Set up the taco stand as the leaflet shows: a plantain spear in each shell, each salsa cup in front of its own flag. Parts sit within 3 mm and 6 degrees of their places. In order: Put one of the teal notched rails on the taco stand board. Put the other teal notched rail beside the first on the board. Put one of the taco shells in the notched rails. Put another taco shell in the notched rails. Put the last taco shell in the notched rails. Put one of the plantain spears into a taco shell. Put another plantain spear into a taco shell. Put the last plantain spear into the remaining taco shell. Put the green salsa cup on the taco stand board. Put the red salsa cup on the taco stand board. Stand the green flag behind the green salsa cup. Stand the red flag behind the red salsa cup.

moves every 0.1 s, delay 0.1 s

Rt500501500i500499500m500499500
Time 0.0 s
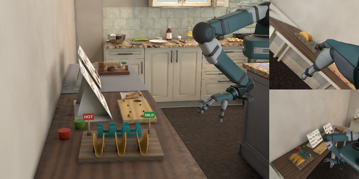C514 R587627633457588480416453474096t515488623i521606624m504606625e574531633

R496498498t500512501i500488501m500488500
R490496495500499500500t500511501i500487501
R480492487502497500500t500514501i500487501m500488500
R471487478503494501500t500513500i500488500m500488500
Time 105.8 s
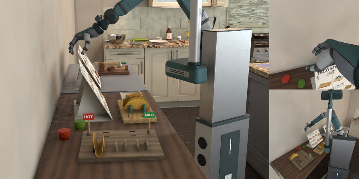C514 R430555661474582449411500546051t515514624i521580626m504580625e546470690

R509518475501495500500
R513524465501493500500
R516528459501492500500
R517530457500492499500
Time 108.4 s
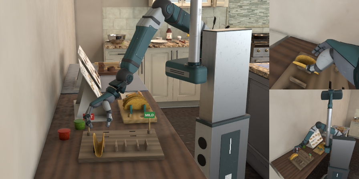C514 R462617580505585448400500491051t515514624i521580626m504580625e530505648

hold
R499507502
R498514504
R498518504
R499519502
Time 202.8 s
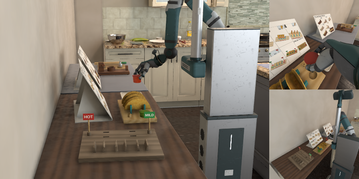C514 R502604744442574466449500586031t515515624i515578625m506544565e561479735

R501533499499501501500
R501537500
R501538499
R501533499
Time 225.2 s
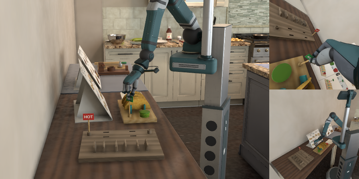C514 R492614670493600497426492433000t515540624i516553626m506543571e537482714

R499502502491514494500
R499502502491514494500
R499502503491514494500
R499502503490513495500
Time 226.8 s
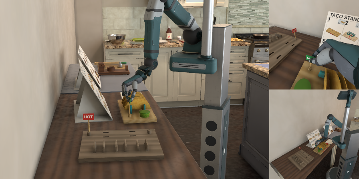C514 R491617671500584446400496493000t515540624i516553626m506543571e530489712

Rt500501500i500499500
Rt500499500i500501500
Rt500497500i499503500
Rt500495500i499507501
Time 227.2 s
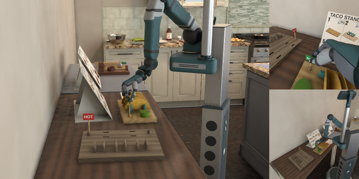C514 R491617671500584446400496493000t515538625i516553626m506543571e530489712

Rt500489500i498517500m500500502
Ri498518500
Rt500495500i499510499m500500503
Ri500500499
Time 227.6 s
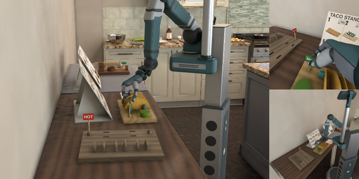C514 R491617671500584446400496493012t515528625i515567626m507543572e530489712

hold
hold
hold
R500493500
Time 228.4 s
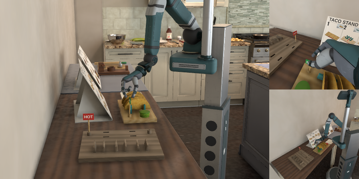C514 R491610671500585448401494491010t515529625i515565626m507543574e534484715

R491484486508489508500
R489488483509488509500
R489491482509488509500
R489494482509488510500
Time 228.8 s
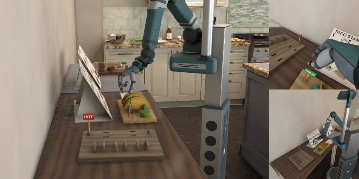C514 R487604665497591458405485474010t515529625i515565626m507543574e538480717

R488496482508488510500
R488497481508488510500
R488497481509488510500
R488497481509488510500
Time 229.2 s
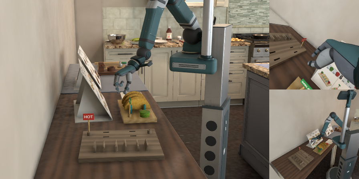C514 R481603657490594469414476455010t515529625i515565626m507543574e538481715

R489498481508488510500
R489499480508489510500
R488499480508489510500
R488500481509489510500
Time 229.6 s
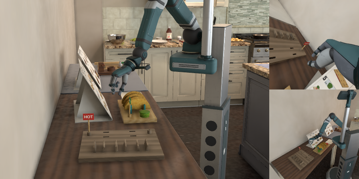C514 R476602649480596479428471437010t515529625i515565626m507543574e537484712

R488500481509489510500
R488500481508489511500
R488500480508489511500
R488501480508489511500
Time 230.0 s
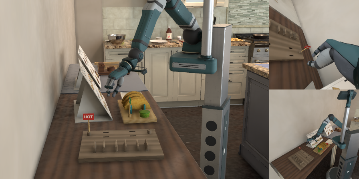C514 R470602641468594487444470423010t515529625i515565626m507543574e535487708

R488501481508489511500
R489501481509489511500
R489501480509489511500
R488502480508489511500
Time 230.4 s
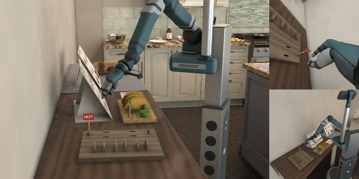C514 R464603633455589493463474411010t515529625i515565626m507543574e534492704

R488502481508490512500
R488502481508490512500
R488503481508490512500
R488503481508490512500
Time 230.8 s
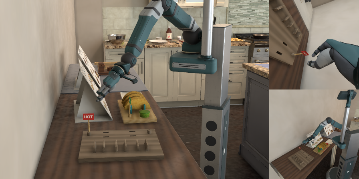C514 R458603625441581495482481404010t515529625i515565626m507543574e532498700

R488504480508490512500
R488505481508490512500
R489505482508491511500
R490506485507492509500
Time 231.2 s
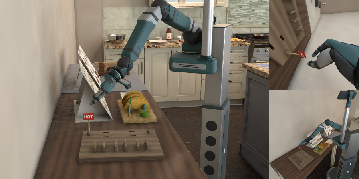C514 R452605616428570495499492400010t515529625i515565626m507543574e530506696

R492507487505494508500
R495507491503496506500
R498506495502497503500
R500504498
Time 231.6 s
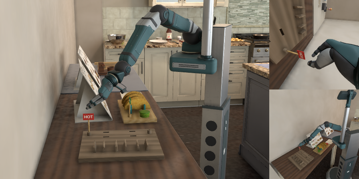C514 R448608612422562494507499400010t515529625i515565626m507543574e529513693

R500501499500500501500
hold
R501500501500500500500
hold
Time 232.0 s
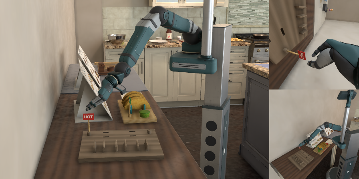C514 R448609611422562494508500400010t515529625i515565626m507543574e528514692

R500499500
hold
hold
hold
R500507500
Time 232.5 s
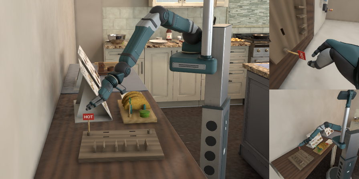C514 R448608611422562494508500400010t515529625i515565626m507543574e528514692

R501514500
R501518500
R500518500
R500516500
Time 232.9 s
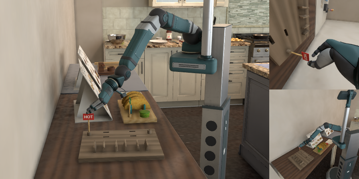C514 R448613611422562494508500400010t515529625i515565626m507543574e528518691

R500512500
hold
R501501500
hold
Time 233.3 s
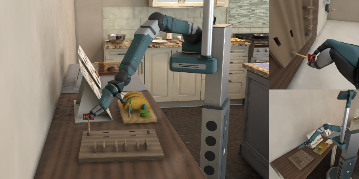C514 R448619611422562494508500400010t515529625i515565626m507543574e527522691

Rt500506500i501494500
hold
Rt500506500i501493500
Rt500506500i501493500
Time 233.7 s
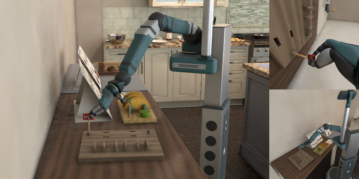C514 R449619611422562493508500400004t515533625i516561626m507543574e527522691

Rt499505500i500494500
Rt500505499i501493499
Rt500506499
Rt500503499
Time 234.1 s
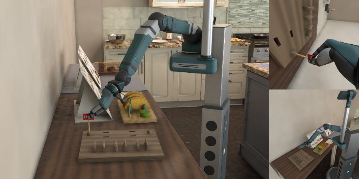C514 R449619611422562493508500400000t515538625i516554626m507543574e527522691

Ri500497499m500500498
hold
Rm500500497
hold
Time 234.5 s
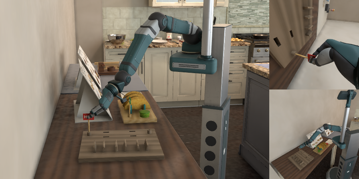C514 R449619611422562493508500400000t515539624i516553626m507543571e527522691

hold
R500493500
R500485500
R500478501
R501476503
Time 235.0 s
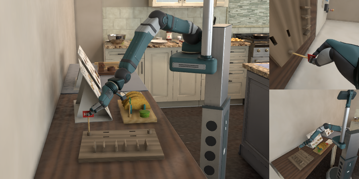C514 R449615611422562493508500400000t515539624i516553626m507543571e527520691

R506478512500501500500
R512483524
R516486537500502500500
R519488545499503500500
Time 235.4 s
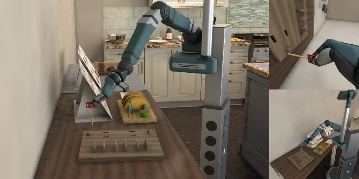C514 R452606618422562494507500400000t515539624i516553626m507543571e530509694

R519489549499504500500
R518490551500504500500
R517491552500504500500
R516491552500505500500
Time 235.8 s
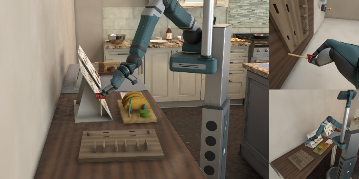C514 R461601638421561497502498400000t515539624i516553626m507543571e533494703

R514491552500506499500
R513491553500506499500
R513491553499507500500
R511491554499507500500
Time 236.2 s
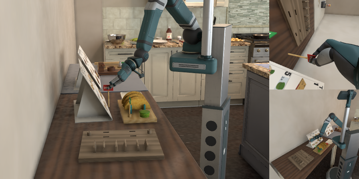C514 R468597660422562503495497400000t515539624i516553626m507543571e536484712

R510490554500508500500
R508490554500508500500
R506490554499509501500
R504491552499510500500
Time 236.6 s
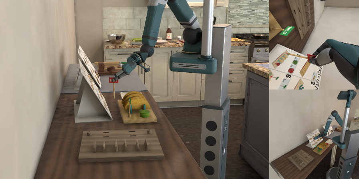C514 R473593683422562511483496401000t515539624i516553626m507543571e540476722

R501492546500509500500
R498492538500508500500
R496494527500506500500
R496497517500504500500
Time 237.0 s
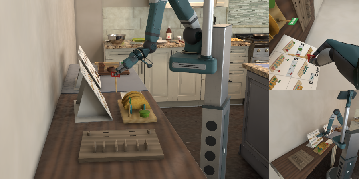C514 R474589700424562519472495404000t515539624i516553626m507543571e543471731

R497499509
hold
hold
hold
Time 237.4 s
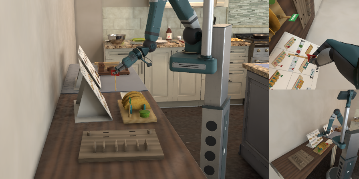C514 R473589703424562521469495405000t515539624i516553626m507543571e543470733

hold
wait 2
B496500500
B483500500
B468500500
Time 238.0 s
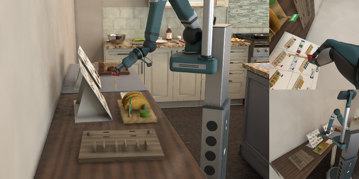C514 R473589703424562521469495405000t515539624i516553626m507543571e543470733

B457500500
R504498499500500501500 B456500500
B463500499
B478500499
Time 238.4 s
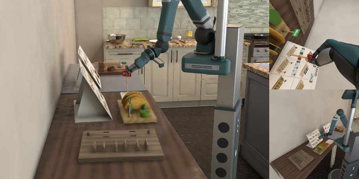C514 R491588696424561521469495405000t515539624i516553626m507543571e558470726

hold
hold
hold
hold
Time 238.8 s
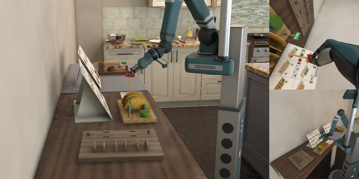C514 R493589695424562521469495405000t515539624i516553626m507543571e563470724

hold
R495500506500502500500
R488501513500504500500
R483502524500507500500t501503499
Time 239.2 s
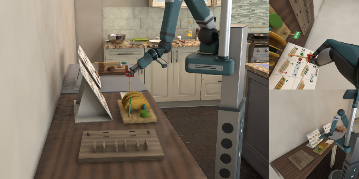C514 R492589696424561523467495406000t515539624i516553626m507543571e563471724

R481502536500510500500
R482503545500512500500
R486505550500512500500
R492508551501512500500
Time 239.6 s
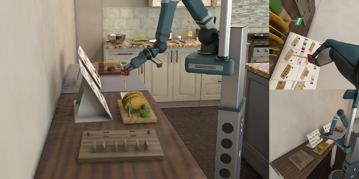C514 R484590712429562533454494411000t515539624i516553626m507543571e559472729

R497511552501512500500
R502518548500511500500
R506525542500510500500
R506529529500507500500
